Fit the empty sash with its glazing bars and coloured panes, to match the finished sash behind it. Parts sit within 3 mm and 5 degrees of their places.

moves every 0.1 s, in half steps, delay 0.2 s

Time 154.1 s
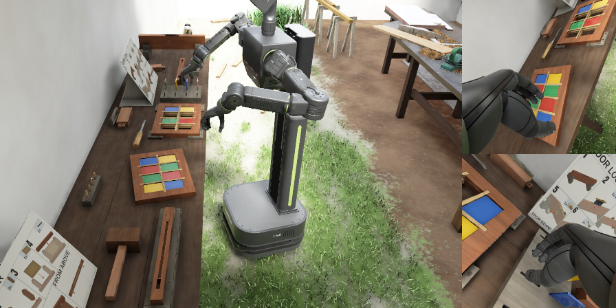C534 R443739793503600500400503497021t513523605i518556605m503556605r490557602l477558592e517662834 L487701599500600500587500451039t513486605i517435606m503435605r489434602l477432592e579666584

R553500645501500504500
R540506613501502504500
R527512577
R515514541
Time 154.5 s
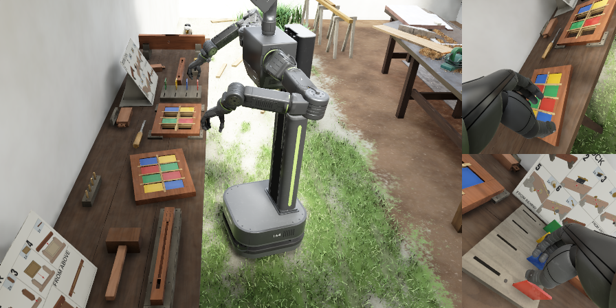C534 R452739816502600499400502497021t513523605i518556605m503556605r490557602l477558592e535657834 L487701599500600500587500451039t513486605i517435606m503435605r489434602l477432592e579665584

R506508519503500501500
R504504507
hold
R503500501500500500500
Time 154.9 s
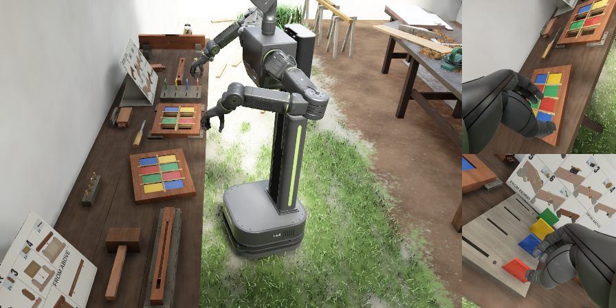C534 R454741824500600500400500498021t513523605i518556605m503556605r490557602l477558592e537653834 L487701599500600500587500451039t513486605i517435606m503435605r489434602l477432592e579665584

hold
hold
hold
hold
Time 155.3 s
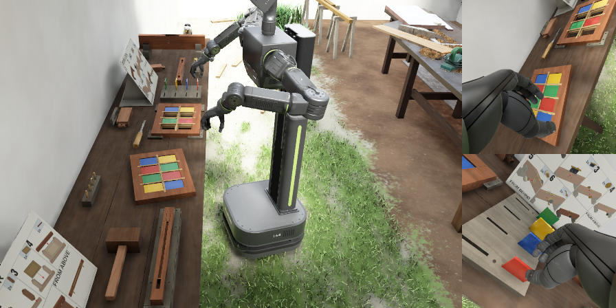C534 R454741824500600500400500498021t513523605i518556605m503556605r490557602l477558592e537653834 L487701599500600500587500451039t513486605i517435606m503435605r489434602l477432592e579665584

hold
R501500497
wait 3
R499514498t500503500i500498500m500498500r500497500l500496500
R500530500i500499500m500499500r500495500
R498542501t500507498i500497499m500498499
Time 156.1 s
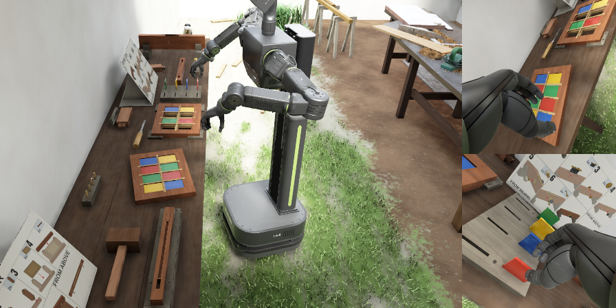C534 R454741824500600500400500498021t513523605i518556605m503556605r490557602l477558592e537653834 L487701599500600500587500451039t513486605i517435606m503435605r489434602l477432592e579665584

R498542501t500502500i500497500m500497500
R500530500t500503499i500498500m500499500
R500516500t501506499i500497500m500499500
Rt500498500i500501500m500501500
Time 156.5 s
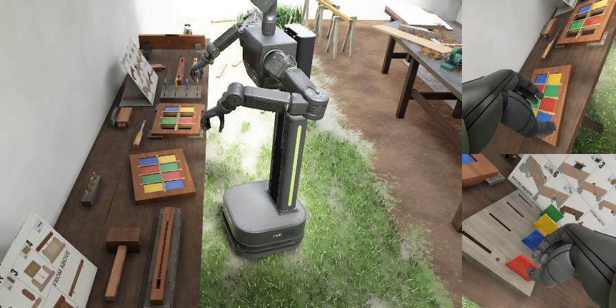C534 R454746824500600500400500498014t513528604i518554605m503554605r490552602l477554592e535657834 L487701599500600500587500451039t513486605i517435606m503435605r489434602l477432592e579665584

Rt500501500i500499500m500499500r500496500l500496500
Rt499498501r500497500l500497500
Rt500502501i500496500m500496500r500494500l500494500
Rm500496500r500494500l500494500
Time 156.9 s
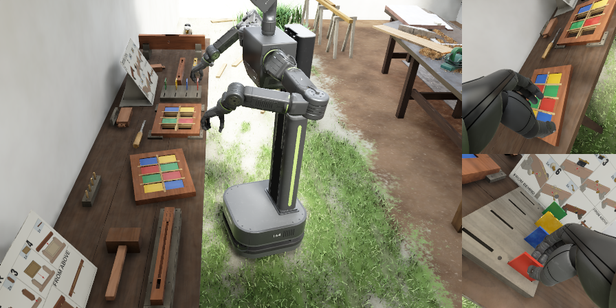C534 R454748824500600500400500498012t513528604i518553605m503554605r490551602l477554592e534658834 L487701599500600500587500451039t513486605i517435606m503435605r489434602l477432592e579665584

Rt500504500i500496500m500496500r500494500l500494500
Rt500505500i500496500m500496500l501495500
Rt500503500i500496500m500496500r500499499
Rt500499500i500496500m500496500r500499499
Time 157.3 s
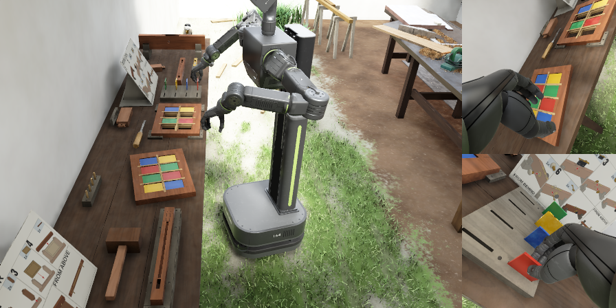C534 R454748824500600500400500498006t513530605i518549605m503550605r489545603l476546592e534658834 L487701599500600500587500451039t513486605i517435606m503435605r489434602l477432592e579665584

Ri500495500m500495500
Rt500503499i500499500m500499500l500499500
Rt501509498i500499499
Rt501514496i499498498r500499499
